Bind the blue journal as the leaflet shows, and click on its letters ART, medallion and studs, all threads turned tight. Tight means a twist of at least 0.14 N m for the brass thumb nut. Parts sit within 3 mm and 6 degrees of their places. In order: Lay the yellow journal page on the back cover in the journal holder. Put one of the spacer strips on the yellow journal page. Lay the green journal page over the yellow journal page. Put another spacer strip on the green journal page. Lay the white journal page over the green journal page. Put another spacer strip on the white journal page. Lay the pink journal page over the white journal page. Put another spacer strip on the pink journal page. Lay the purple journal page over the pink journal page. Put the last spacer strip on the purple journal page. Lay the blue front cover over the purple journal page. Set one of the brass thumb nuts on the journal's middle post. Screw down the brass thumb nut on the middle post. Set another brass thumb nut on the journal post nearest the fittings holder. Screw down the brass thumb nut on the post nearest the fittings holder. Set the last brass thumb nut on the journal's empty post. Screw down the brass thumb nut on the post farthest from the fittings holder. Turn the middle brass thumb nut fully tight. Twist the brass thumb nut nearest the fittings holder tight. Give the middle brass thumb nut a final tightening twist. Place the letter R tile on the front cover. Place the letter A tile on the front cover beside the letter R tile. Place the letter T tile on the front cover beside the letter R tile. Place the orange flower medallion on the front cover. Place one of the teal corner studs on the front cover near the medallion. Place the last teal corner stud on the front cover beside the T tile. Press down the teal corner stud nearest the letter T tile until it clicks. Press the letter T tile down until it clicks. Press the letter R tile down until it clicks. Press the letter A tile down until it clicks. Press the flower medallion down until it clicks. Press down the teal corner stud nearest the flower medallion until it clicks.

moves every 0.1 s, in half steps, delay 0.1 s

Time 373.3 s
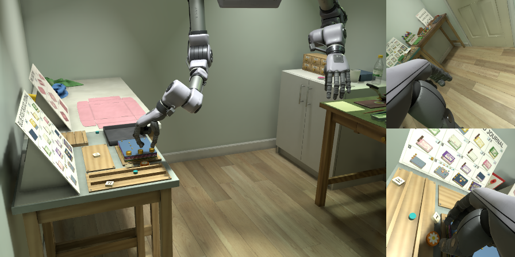C519 R459626568496600500400496508027t515525625i523570627m505564623r489540566l473537559e508558643 L626582586500600500517500599096t515512623i526395624m505394625r484394622l460398603e658523686

Rt500467497i503530497m500484462
Rt500476496i502519496m500495468
hold
Rm500499492
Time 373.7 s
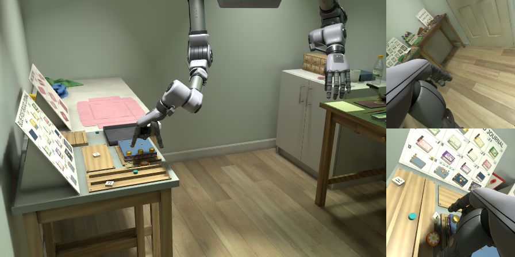C519 R459626568496600500400496508067t515490624i525601626m505544579r489540566l473537559e508558643 L626582586500600500517500599096t515512623i526395624m505394625r484394622l460398603e658523686

Rm500499497
B501500499
B508500494
B520500485
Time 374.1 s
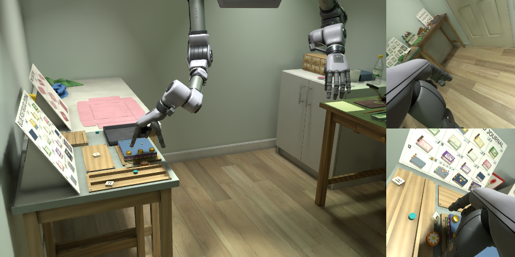C519 R458626569496600500400496508070t515488623i526602626m505543575r489540566l473537559e508558642 L625582586500600500517500598096t515512623i526395624m505394625r484394622l460398603e658523684

B535501475
B547501466
B556500459
R498498496 B559499456
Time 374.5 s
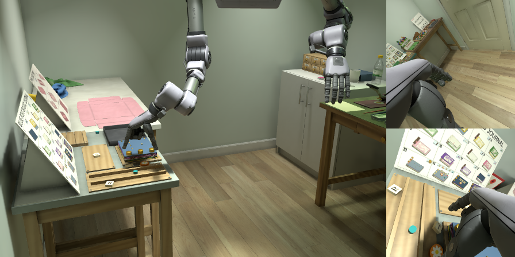C519 R447626559496600500402496518070t515488623i526602626m505543575r489540566l473537559e504558628 L615581560500600500527500596096t515512623i526395624m505394625r484394622l460398603e657523656

R499500502 B560499455
B556500459
B548500464
B536500473
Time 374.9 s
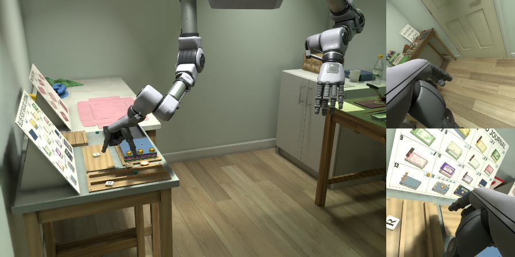C519 R432626550496600500404496529070t515488623i526602626m505543575r489540566l473537559e496558611 L599581532500600500538500593096t515512623i526395624m505394625r484394622l460398603e651523619

B523500483
B509500493
hold
hold
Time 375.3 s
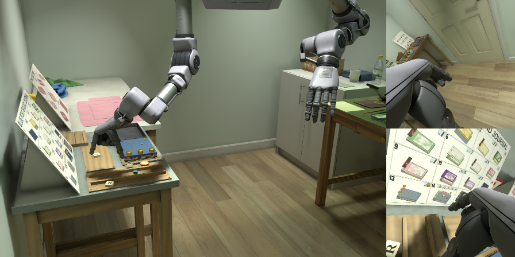C519 R426626548496600501406496533070t515488623i526602626m505543575r489540566l473537559e493558607 L592581522500600500542500591096t515512623i526395624m505394625r484394622l460398603e649523610

hold
hold
hold
R501504496500498500500t500501501i500499500
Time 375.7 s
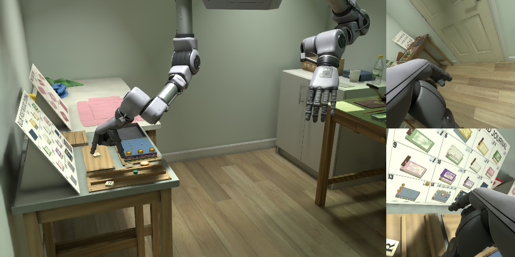C519 R427626548496600501406496533070t515488623i526602626m505543575r489540566l473537559e494558607 L593582523500600500542500591096t515512623i526395624m505394625r484394622l460398603e649523611

R501508491500494500500t500505501i499496500
R504512488498492499500t500508502i499494500
R505514486500492497500t500511501i499494499
R506516482500490497500t500511500
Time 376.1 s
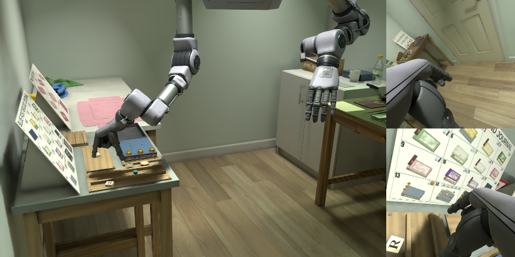C519 R428629545497600500404497528054t515499626i525592626m505543575r489540566l473537559e493558606 L593582522500600500542500591096t515512623i526395624m505394625r484394622l460398603e649523611

R506516482500490500500t500507499i499495497
R506516485500490500500t500506496i499493493
R505516486498490499500t500507491i499491489
R503516485500490497500t500509487i499491486
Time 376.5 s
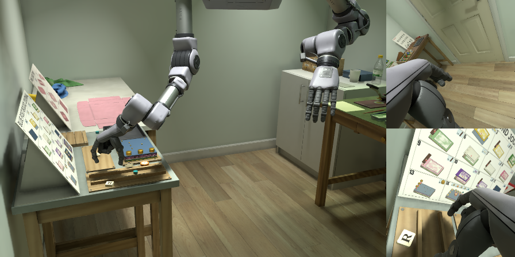C519 R429632542498600500402498521041t515507621i524583619m505543575r489540566l473537559e493558604 L593582522500600500542500591096t515512623i526395624m505394625r484394622l460398603e649523611

R504516483500490497500t500509487i499491490
R504516483498492499500t500510492i499491495
R506516485498492499500t500509497i499496500
R506514485498490499500t500503499i499496500
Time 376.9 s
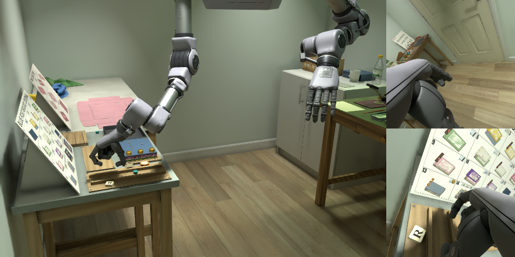C519 R430636538499600499401500513022t515521609i523572610m505543575r489540566l473537559e492558602 L593582522500600500542500591096t515512623i526395624m505394625r484394622l460398603e649523611

R504514483498490499500t500503500
R504516483500490497500t501504499i500494498m500500499r500500499
R504516483501490498500t500499500i500499500r500500501
R504514488500492500500t500499500i500499500r500500501
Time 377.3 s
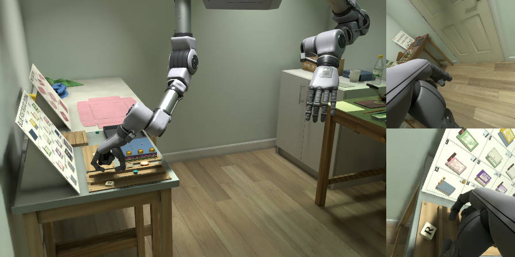C519 R431640535500600499400500506019t516522608i523568609m505543574r489540566l473537559e491557599 L593582522500600500542500591096t515512623i526395624m505394625r484394622l460398603e649523611

R503514490498494499500t500500501i500502501
R501512496t500501500
R498510499
R500508500i500501500
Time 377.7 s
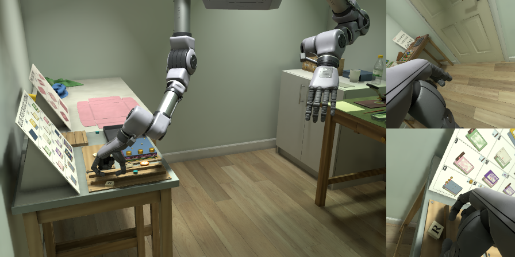C519 R431642534501600499400501504019t516523608i523569610m505543574r489540567l473537559e490557598 L593582522500600500542500591096t515512623i526395624m505394625r484394622l460398603e649523611

hold
R500502500
hold
hold
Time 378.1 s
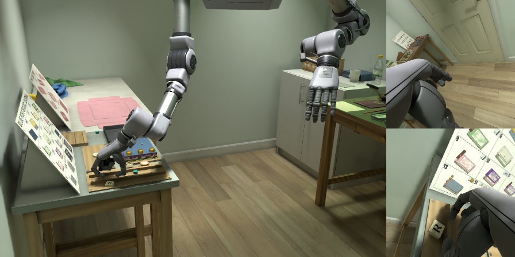C519 R431643534501600499400501504019t516523608i523570610m505543574r489540567l473537559e490557597 L593582522500600500542500591096t515512623i526395624m505394625r484394622l460398603e649523611

hold
R501502496
R500504490502500501500
R499508484
R497510483500500503500
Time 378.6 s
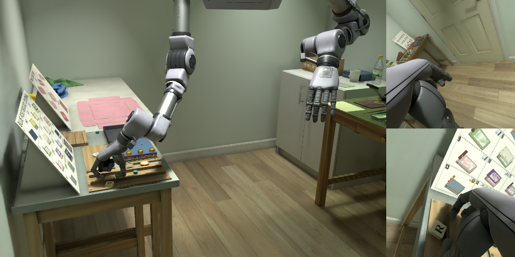C519 R431644532500600499400501504019t516523608i523570610m505543574r489540567l473537559e489556594 L593582522500600500542500591096t515512623i526395624m505394625r484394622l460398603e649523611

R499512487
R499512492502500501500
R500514497
R498512499
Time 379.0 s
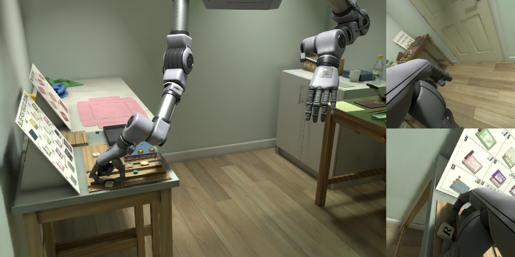C519 R431646530499600500400499504019t516523608i523570610m505543574r489540567l473537559e487554590 L593582522500600500542500591096t515512623i526395624m505394625r484394622l460398603e649523611

R500512500
R498508499
R500504500
hold
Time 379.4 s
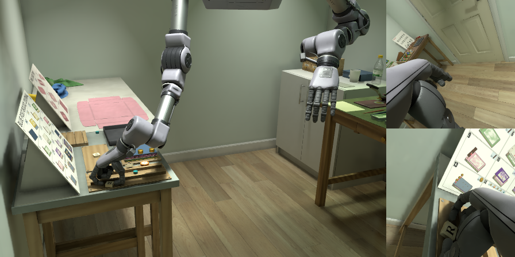C519 R431648530499600500400499504019t516523608i523570610m505543574r489540567l473537559e486554589 L593582522500600500542500591096t515512623i526395624m505394625r484394622l460398603e649523611

hold
Rt500504500i500497500
Rt500505500i500495500
hold
Ri500495500
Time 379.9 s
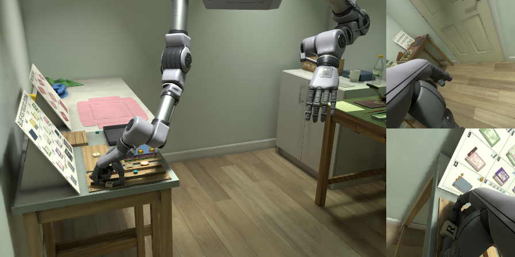C519 R431648530499600500400499504013t516527608i523566610m505543574r489540567l473537559e486554589 L593582522500600500542500591096t515512623i526395624m505394625r484394622l460398603e649523611

Ri500495500
Rt500501500i500495500
Rt500500499i500499499r500500499
Rt501503498i500498498m500500498r500500497l500500498
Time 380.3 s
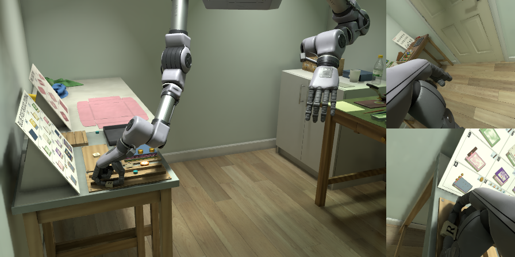C519 R431648530499600500400499504011t515526609i522562610m505543574r489540566l473537559e486554589 L593582522500600500542500591096t515512623i526395624m505394625r484394622l460398603e649523611

Rt501505498i500497497m500500497
Rt501504499m500500497r500500497l500500497
Rt500506499i499494498m500500497r500500497
Rm500500497r500500497l500500498
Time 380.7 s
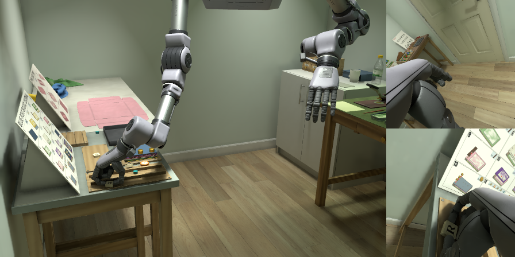C519 R431648530499600500400499504010t515528608i522562609m505544570r489540562l473537556e486554589 L593582522500600500542500591096t515512623i526395624m505394625r484394622l460398603e649523611

Rm500500497r500500497l500500498
Rm500500497r500500497l500500498
hold
R500498500t502506498m500500497r500501497l500501498
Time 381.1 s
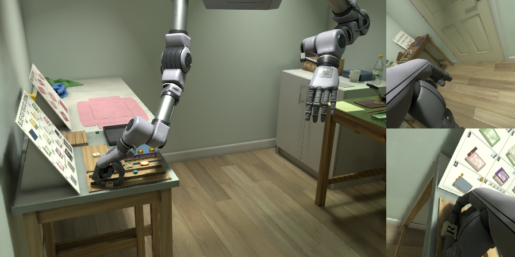C519 R431648530499600500400499504010t514528608i522561609m505544566r489540559l473537554e486554589 L593582522500600500542500591096t515512623i526395624m505394625r484394622l460398603e649523611

R500494500
R500490500
R500486500m500501498r500501499l500501499
R500486500
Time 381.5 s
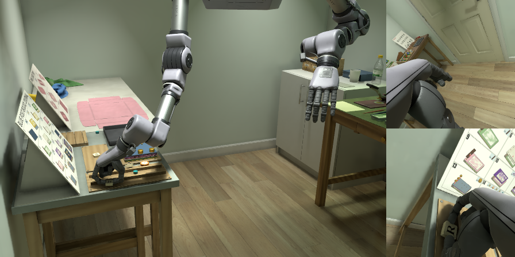C519 R431646530499600500400499504010t515528608i522562609m505544564r488541556l473539552e487554590 L593582522500600500542500591096t515512623i526395624m505394625r484394622l460398603e649523611

R500486500
R504478522500514500500r500501500l500501499
R512466565500538500500
R519464597500552500500
